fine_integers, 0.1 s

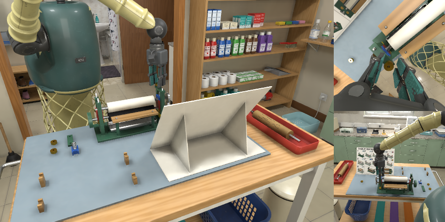R 670 171 1066, 0 -1 -100, -96 -28 0, 33. Base. Camera 1475 -445 1439, -68 57 -46, 64 77 0
66966,17062,106595,25111,-18817,111,3326,0,0,0

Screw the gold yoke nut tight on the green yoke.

66940,17123,106559,28620,-12876,104,3328,-3,0,5
